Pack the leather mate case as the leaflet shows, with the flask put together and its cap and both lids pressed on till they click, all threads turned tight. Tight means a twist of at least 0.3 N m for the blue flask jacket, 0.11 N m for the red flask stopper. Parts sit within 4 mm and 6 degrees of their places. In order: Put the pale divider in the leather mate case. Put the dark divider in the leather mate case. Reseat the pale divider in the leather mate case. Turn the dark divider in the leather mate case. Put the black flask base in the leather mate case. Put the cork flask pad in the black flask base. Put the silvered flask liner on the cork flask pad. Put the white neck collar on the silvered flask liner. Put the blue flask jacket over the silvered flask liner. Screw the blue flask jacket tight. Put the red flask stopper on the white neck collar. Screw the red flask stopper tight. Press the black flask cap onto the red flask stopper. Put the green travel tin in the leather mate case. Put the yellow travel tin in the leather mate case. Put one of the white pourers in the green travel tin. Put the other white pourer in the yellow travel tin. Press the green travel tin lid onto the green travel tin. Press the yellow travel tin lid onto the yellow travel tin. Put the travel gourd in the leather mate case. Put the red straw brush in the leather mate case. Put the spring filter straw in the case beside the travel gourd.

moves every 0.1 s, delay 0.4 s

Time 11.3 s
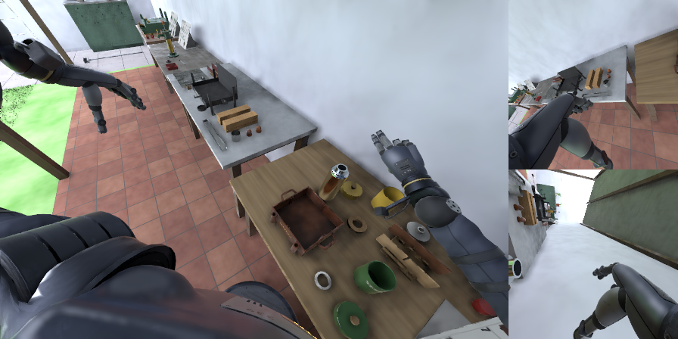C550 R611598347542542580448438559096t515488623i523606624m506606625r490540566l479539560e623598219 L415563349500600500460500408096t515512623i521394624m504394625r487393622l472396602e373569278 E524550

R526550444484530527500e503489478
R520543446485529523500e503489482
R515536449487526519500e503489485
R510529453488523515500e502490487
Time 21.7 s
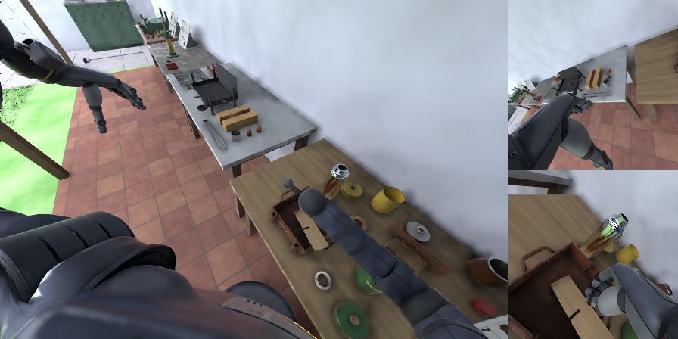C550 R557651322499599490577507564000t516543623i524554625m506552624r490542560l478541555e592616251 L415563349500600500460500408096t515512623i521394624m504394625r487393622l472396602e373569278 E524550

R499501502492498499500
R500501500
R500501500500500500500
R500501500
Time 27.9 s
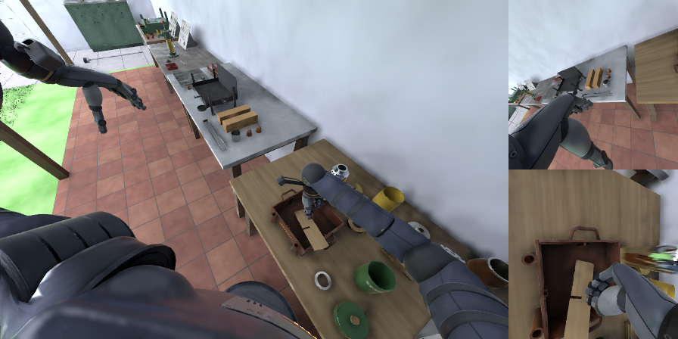C550 R554653322509581441530554579000t516543623i524554625m506552624r490542560l478541555e594600269 L415563349500600500460500408096t515512623i521394624m504394625r487393622l472396602e373569278 E524550

R499501500497498502500
R499502501494496503500
R498502502493496503500
R498501502494496503500
R499501501
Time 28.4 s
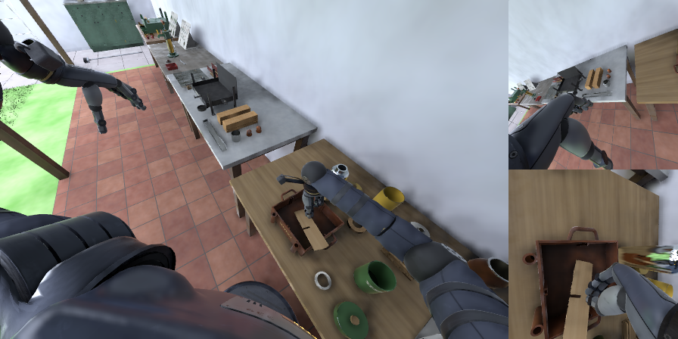C550 R554653322508580441530555578000t516543623i524554625m506552624r490542560l478541555e594600269 L415563349500600500460500408096t515512623i521394624m504394625r487393622l472396602e373569278 E524550

R500501500499499500500
hold
hold
R501501500497496503500
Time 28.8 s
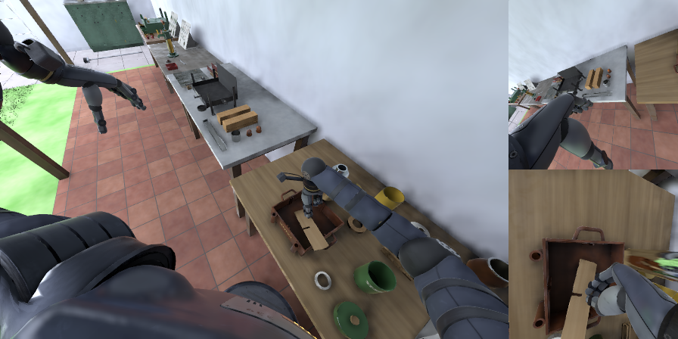C550 R553653322509574434522563574000t516543623i524554625m506552624r490542560l478541555e592599271 L415563349500600500460500408096t515512623i521394624m504394625r487393622l472396602e373569278 E524550

R501502500495493506500
R501502499494492508500
R501501499494492507500
R501501500497495504500
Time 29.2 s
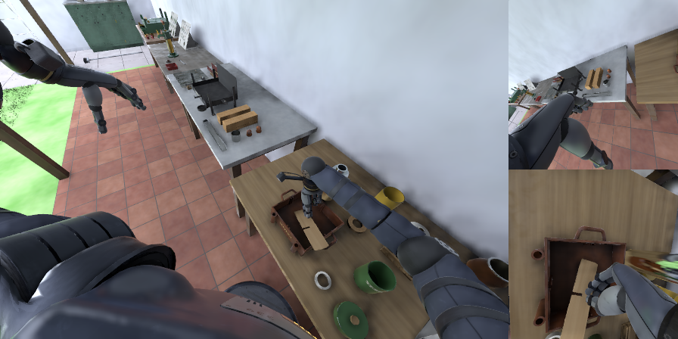C550 R553653323509574433522564574000t516543623i524554625m506552624r490542560l478541555e591598272 L415563349500600500460500408096t515512623i521394624m504394625r487393622l472396602e373569278 E524550

R500501500
hold
hold
R500502502491492508500
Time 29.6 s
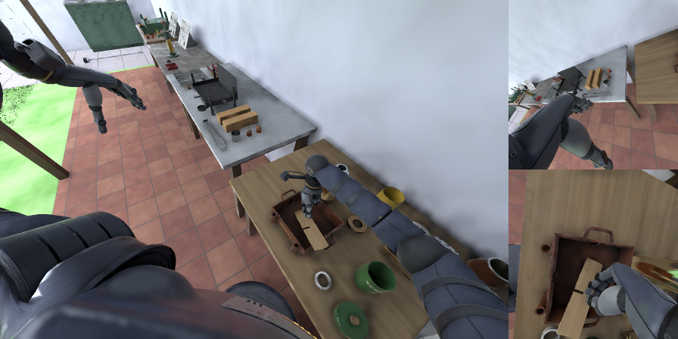C550 R554653322510569428507571570000t516543623i524554625m506552624r490542560l478541555e591598272 L415563349500600500460500408096t515512623i521394624m504394625r487393622l472396602e373569278 E524550

R499504503484486514500
R498505503488490510500
R498505501496496504500
R500504500
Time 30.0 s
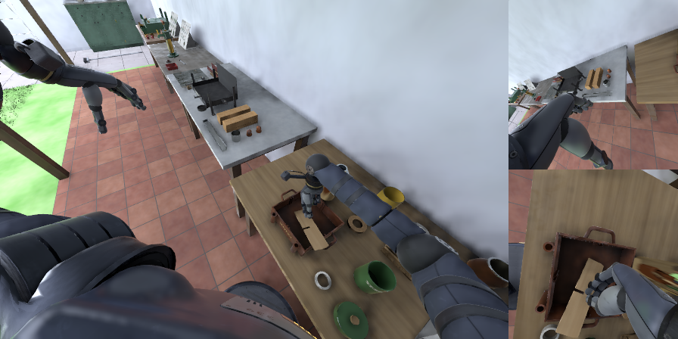C550 R554653322511565425498576565000t516543623i524554625m506552624r490542560l478541555e589597274 L415563349500600500460500408096t515512623i521394624m504394625r487393622l472396602e373569278 E524550

R503504500
R502503500
R499503499
R499504500
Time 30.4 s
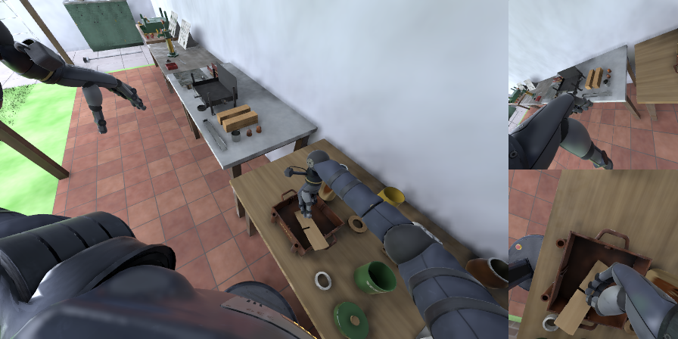C550 R553654322512558419485581556000t516543623i524554625m506552624r490542560l478541555e585596276 L415563349500600500460500408096t515512623i521394624m504394625r487393622l472396602e374569278 E524550

R501504501
R501503500
R500503499
hold
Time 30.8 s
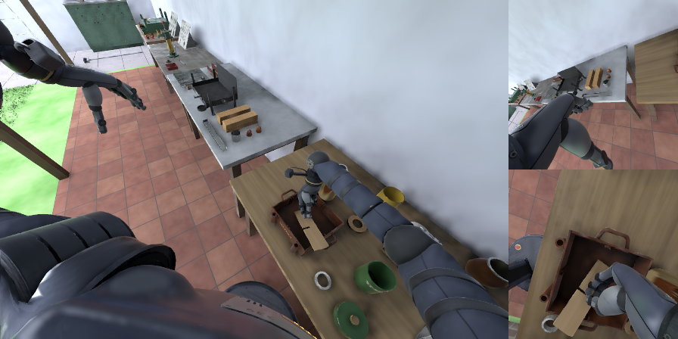C550 R554655322512558420485581557000t516543623i524554625m506552624r490542560l478541555e585597276 L415563349500600500460500408096t515512623i521394624m504394625r487393622l472396602e373569278 E524550

R500503500
hold
hold
hold
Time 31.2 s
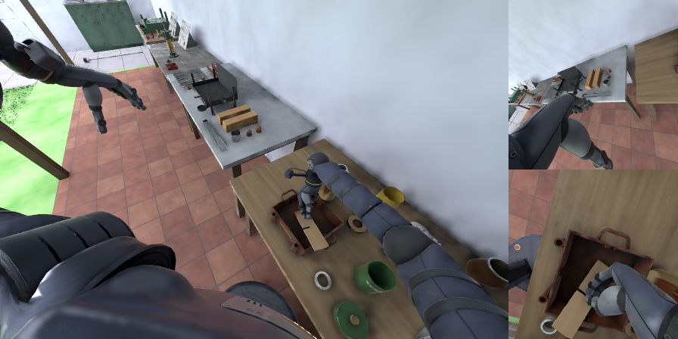C550 R554656323512558420485581557000t516543623i524554625m506552624r490542560l478541555e585597276 L415563349500600500460500408096t515512623i521394624m504394625r487393622l472396602e373569278 E524550

R500510501499502499500
R499520502499503499500
R498524502499503500500
R499523502499503500500
R500519501500503499500
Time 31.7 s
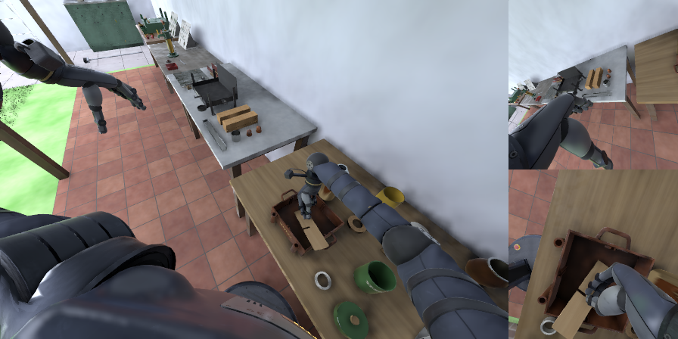C550 R554657323512558420485581557000t516543623i524554625m506552624r490542560l478541555e583597277 L415563349500600500460500408096t515512623i521394624m504394625r487393622l472396602e373569278 E524550

R500513500
R500509499
Rt500503499
hold
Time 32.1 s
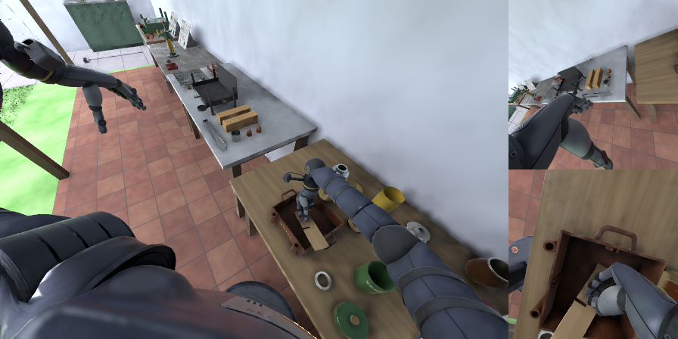C550 R553665323509556418488582555000t516543623i524554625m506552624r490542560l478541555e579599277 L415563349500600500460500408096t515512623i521394624m504394625r487393622l472396602e373569278 E524550

hold
R501496498
R501485498e513495499
R501477499e515492500
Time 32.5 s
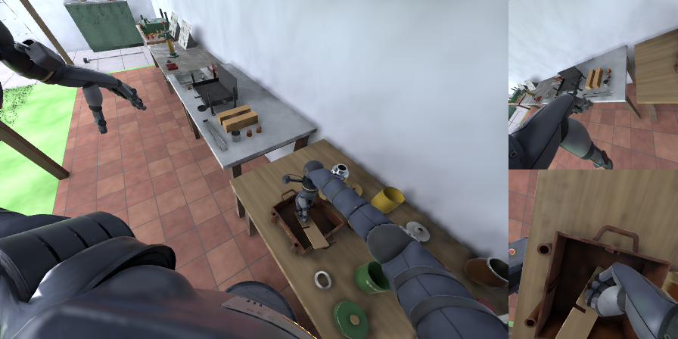C550 R553668324508557418490582556000t515540624i523550623m506547622r490542560l478541555e577599278 L415563349500600500460500408096t515512623i521394624m504394625r487393622l472396602e374569278 E524550

R501474500e513491500
R500475499i500499500
R500478500
R500488500
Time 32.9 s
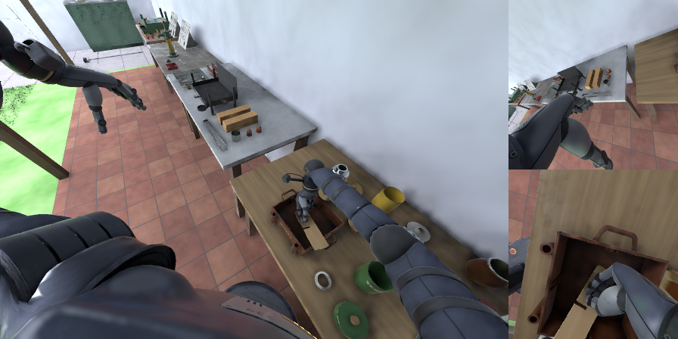C550 R553664323508557418490582556000t516542624i524554625m506551624r490542560l478541555e580598277 L415563349500600500460500408096t515512623i521394624m504394625r487393622l472396602e373569278 E524550

hold
hold
R500501500
R501499500
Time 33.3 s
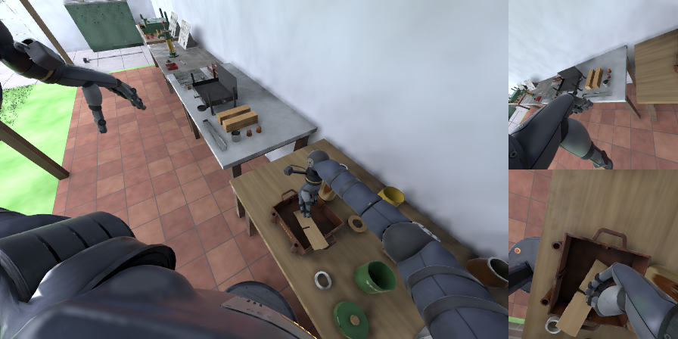C550 R553653324508557418490582556000t516543624i524554625m506551624r490542560l478541555e584595278 L415563349500600500460500408096t515512623i521394624m504394625r487393622l472396602e373569278 E524550

R507491498502501499500t499498500i500502500m500503501r500499501l500499501e515493497
R516484494506503497500t499492500i500507500m500509501r500498503l501498503e530489491
R532487489510507493500t499488501i500510501m500512501r500498504e542492480
R547495484513510490500t500489501l501499503e548496468
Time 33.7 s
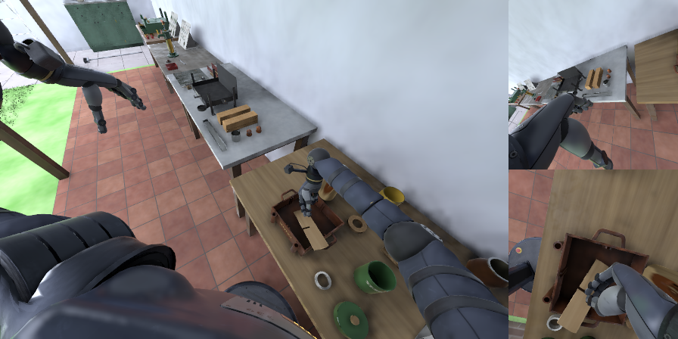C550 R553652323508557418490582556000t516543624i524554625m506551624r490542560l478541555e585595278 L415563349500600500460500408096t515512623i521394624m504394625r487393622l472396602e373569278 E524550

R554501482515512489500i500504500r500500502l500500502
R554503482515512489500
R553504483515513490500r500501501
R552504483515514491500
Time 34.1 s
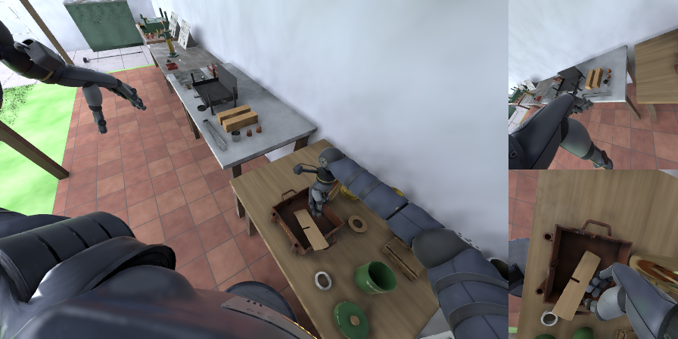C550 R566647319507567426504574568016t515532624i524563626m506563625r490539564l479538558e602592269 L415563349500600500460500408096t515512623i521394624m504394625r487393622l472396602e373569278 E524550

R553504482514514491500r500500501
R554504482514515492500
R553504482515515493500
R553505482515516494500
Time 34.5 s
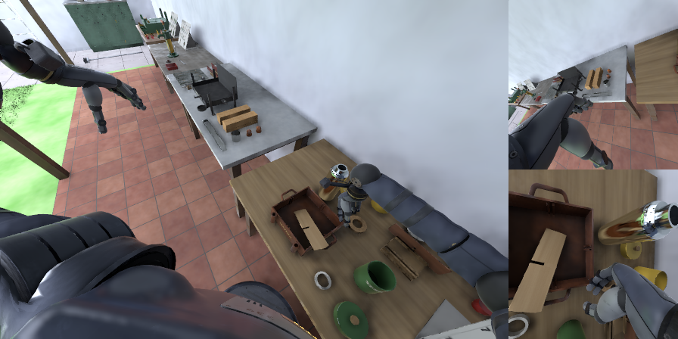C550 R587649313505580441526556579020t515529625i524564625m506564625r490540565l479539559e615591255 L415563349500600500460500408096t515512623i521394624m504394625r487393622l472396602e373569278 E524550

R553505482515516495500
R553504482514516495500
R553504482514517496500
R554505482515517498500
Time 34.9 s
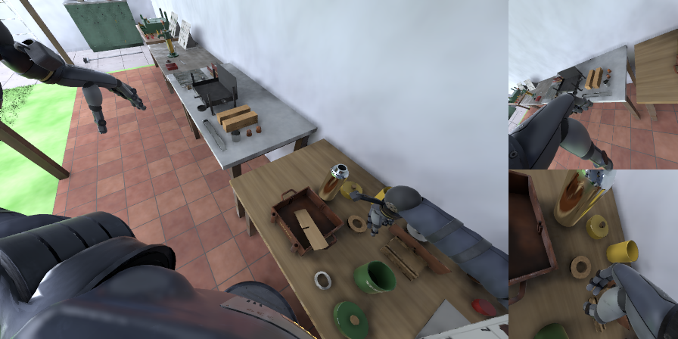C550 R613651305503592461553531579020t515529625i524564625m506564625r490540566l479539559e628588229 L415563349500600500460500408096t515512623i521394624m504394625r487393622l472396602e373569278 E524550

R554505482514517499500
R551505483513517499500
R541505486511514499500
R530504490508510500500
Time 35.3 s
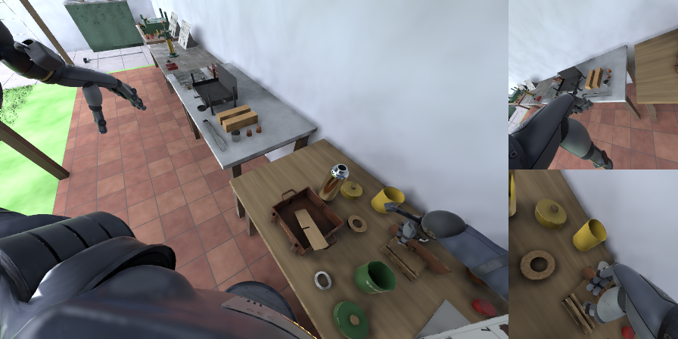C550 R637653298501598482573511568020t515529625i524564625m506564625r490540566l479539559e632583212 L415563349500600500460500408096t515512623i521394624m504394625r487393622l472396602e373569278 E524550

R516502495505505500500
hold
hold
hold
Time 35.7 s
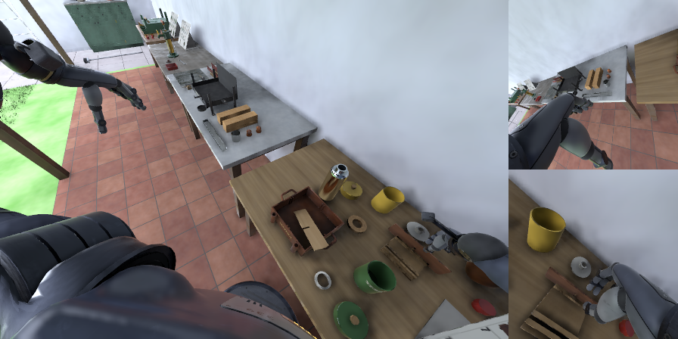C550 R655654293500600499585501552020t515529625i524564625m506564625r490540566l479539559e632580204 L415563349500600500460500408096t515512623i521394624m504394625r487393622l472396602e373569278 E524550

hold
hold
R500509500499501500500
R500518500e499505506
R500524499500501500500
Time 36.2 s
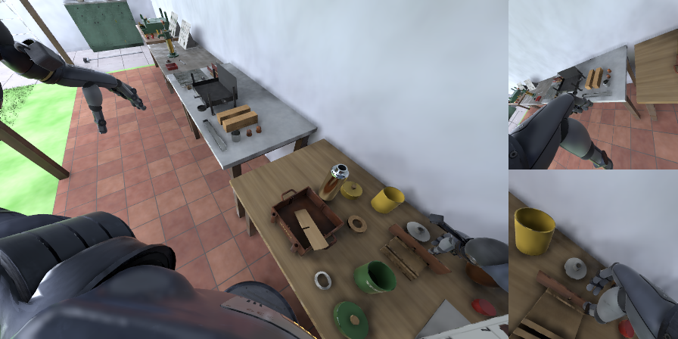C550 R657654292500600500586500551020t515529625i524564625m506564625r490540566l479539559e632580203 L415563349500600500460500408096t515512623i521394624m504394625r487393622l472396602e373569278 E524550

R500523500
R499520500
R501514500
R500508500
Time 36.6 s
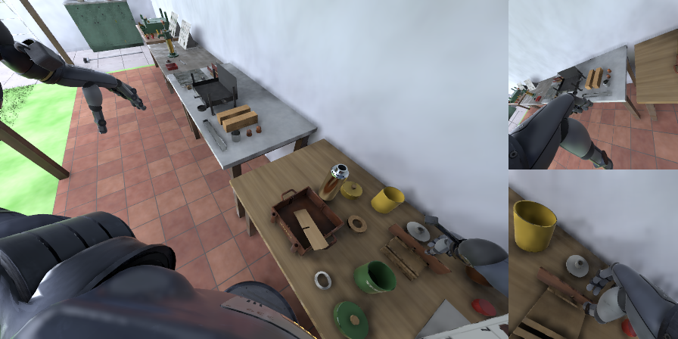C550 R657659292500600499587500550020t515529625i524564625m506564625r490540566l479539559e632581204 L415563349500600500460500408096t515512623i521394624m504394625r487393622l472396602e373569278 E524550

hold
hold
Rt500505500i500497500m500496500
Rt500506500i500496500m500495500
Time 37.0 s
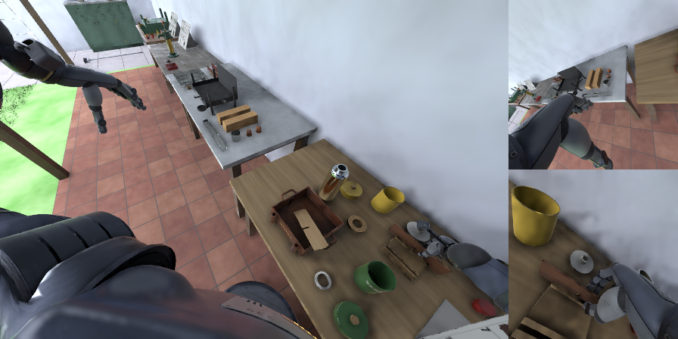C550 R657666292500600500587500550020t515529625i524564625m506564625r490540566l479539559e631585206 L415563349500600500460500408096t515512623i521394624m504394625r487393622l472396602e373569278 E524550

Ri500496500m500495500
Rt500505500i500496500m500495500
Rt500505500i500496500m500495500
Rt500505500i500495500m500495500
Rt500505500i500495500m500495500
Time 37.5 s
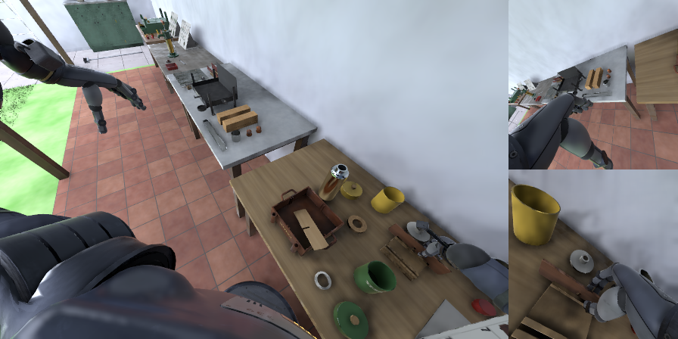C550 R657666292500600500587500550013t515533625i524562625m506561625r490540566l479539559e631585206 L415563349500600500460500408096t515512623i521394624m504394625r487393622l472396602e373569278 E524550

Rt500500499i500495500m500500499
R500502500t500505498i499499499m500498498
Rt500510497i499498499m500496498r500500499l500501499
Rt501515496i499497498m500494498r500500497l501500498
